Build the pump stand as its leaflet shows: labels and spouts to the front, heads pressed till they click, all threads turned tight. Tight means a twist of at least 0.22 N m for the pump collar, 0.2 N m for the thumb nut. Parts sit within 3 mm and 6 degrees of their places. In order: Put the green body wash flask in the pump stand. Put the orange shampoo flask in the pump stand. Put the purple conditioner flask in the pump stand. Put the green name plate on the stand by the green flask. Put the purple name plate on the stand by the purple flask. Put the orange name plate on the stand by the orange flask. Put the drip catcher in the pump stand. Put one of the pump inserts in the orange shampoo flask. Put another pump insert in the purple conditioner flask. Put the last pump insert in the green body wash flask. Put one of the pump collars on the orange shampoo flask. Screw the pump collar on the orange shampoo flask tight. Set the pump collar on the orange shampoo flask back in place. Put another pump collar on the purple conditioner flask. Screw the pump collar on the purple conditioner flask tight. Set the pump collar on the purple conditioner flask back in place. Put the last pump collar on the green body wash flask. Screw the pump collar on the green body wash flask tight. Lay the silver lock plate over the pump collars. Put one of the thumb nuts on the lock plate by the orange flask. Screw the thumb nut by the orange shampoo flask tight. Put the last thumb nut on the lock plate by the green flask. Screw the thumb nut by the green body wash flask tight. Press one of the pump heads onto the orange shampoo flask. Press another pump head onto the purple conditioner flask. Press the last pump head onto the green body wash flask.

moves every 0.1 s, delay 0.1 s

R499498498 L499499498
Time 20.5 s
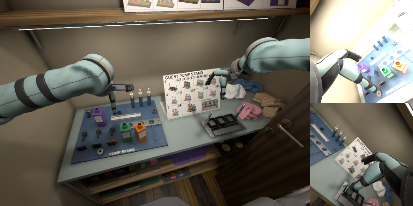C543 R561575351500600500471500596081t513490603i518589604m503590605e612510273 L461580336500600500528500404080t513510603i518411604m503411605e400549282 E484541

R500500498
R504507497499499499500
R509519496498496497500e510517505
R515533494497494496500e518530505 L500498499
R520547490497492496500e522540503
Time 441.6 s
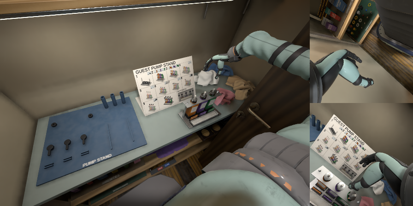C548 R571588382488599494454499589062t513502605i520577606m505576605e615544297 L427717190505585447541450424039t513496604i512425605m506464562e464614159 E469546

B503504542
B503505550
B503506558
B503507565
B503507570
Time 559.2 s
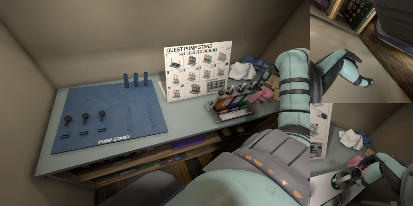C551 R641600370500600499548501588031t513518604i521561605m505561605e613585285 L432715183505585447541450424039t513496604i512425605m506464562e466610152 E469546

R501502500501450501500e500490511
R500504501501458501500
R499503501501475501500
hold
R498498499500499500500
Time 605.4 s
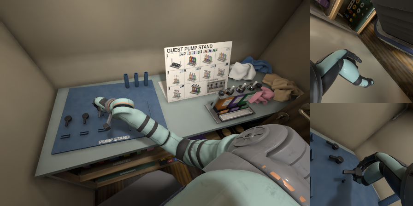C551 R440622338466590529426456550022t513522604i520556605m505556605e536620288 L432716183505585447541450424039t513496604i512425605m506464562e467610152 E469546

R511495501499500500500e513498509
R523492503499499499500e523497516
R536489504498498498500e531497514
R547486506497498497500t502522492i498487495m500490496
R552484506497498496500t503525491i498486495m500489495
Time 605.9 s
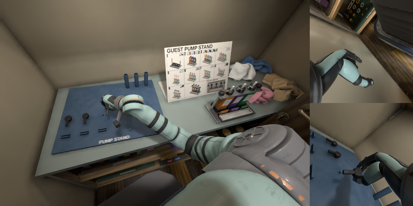C551 R455618339468591525423459550022t513521604i520556606m505556605e549619294 L432716183505585447541450424039t513496604i512425605m506464562e467610152 E469546

R553484506497498496500t503528489i498484494m500487494
R553484506497498496500m500487495
R553484507497498495500t503528489
R554484507497498495500
R554484507496498496500
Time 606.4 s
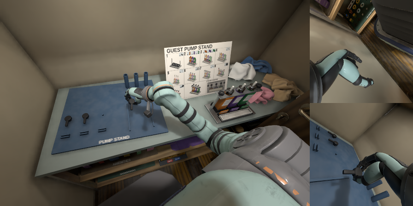C551 R484610343474595520419468548022t513521604i521556605m505556605e572613298 L432716183505585447541450424039t513496604i512425605m506464562e467610152 E469546

R553484507496498496500e546476503
R553484506497497495500e545474499
R554484506497498495500e544473495
R553484507497498496500e541472492
R553484507497498496500e538472489
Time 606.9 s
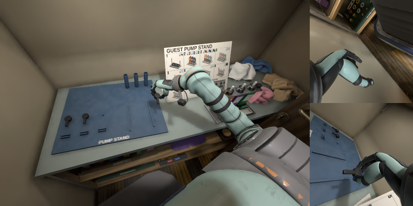C551 R513602346480597514415476546022t513522604i521556605m505556605e596599297 L432716183505585447541450424039t513496604i512425605m506464562e467610152 E469546

R553483507497498495500e533473487
R553483507497498495500
R553484506497498496500
R553484506497498496500e521479486
R553483507498498495500e517480488
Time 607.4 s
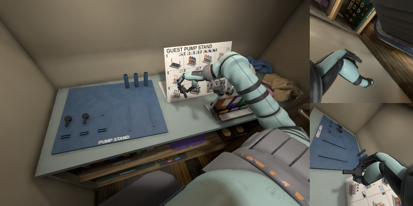C551 R542594350487599508411485544022t513522604i521556605m505556605e611586289 L432716183505585447541450424039t513496604i512425605m506464562e467610152 E469546

R553484507498498495500e515479490
R553484507497498495500e514478492
R552484507497498495500e512478494
R552483507498498495500e510478496
R553484506498498495500e509478497
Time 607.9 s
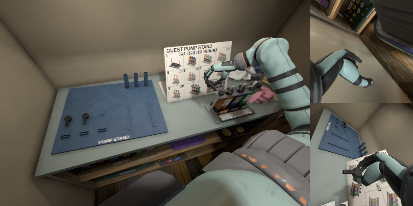C551 R572586354495600504409494540022t513522604i521556605m505556605e618575284 L432716183505585447541450424039t513496604i512425605m506464562e466610152 E469546

R552486506497499495500e507479500
R549490506498499495500e505481502
R542495505498499495500
R529502504499499496500
R516506502
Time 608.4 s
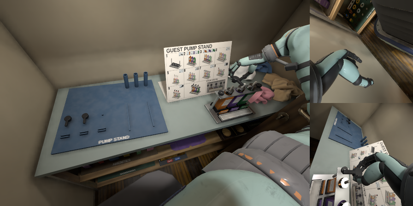C551 R595583356502600500407502537022t513522604i521556605m505556605e620567284 L431716183505585447541450424039t513496604i512425605m506464562e466610152 E469546

R506505500
R501503500
hold
hold
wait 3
R498499500
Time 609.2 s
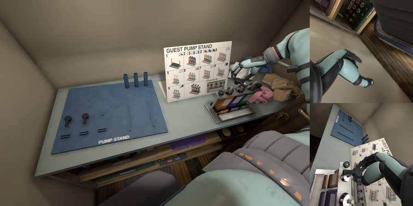C551 R597585357503600500407502538022t513522604i521556605m505556605e620568284 L431716183505585447541450424039t513496604i512425605m506464562e466610152 E469546

hold
hold
R498504500499501500500
R497510500
R498511500500501499500
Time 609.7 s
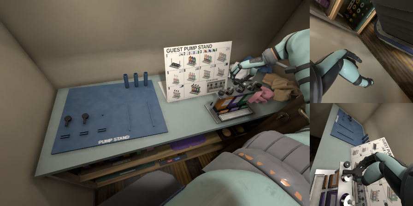C551 R597588357503600499408503538022t513522604i521556605m505556605e620569284 L431716183505585447541450424039t513496604i512425605m506464562e466610152 E469546

R499509500
R499508500500500500500
R499507499
R499508499
R499510500
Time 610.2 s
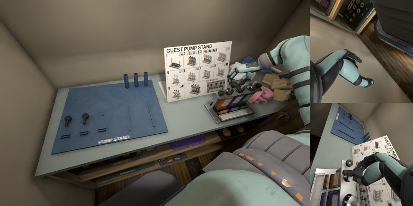C551 R597592357503600500408503539022t512521604i521556605m505556605e619572284 L432716183505585447541450424039t513496604i512425605m506464562e467610153 E469546

R500509500
hold
R500501500
R500498500
hold
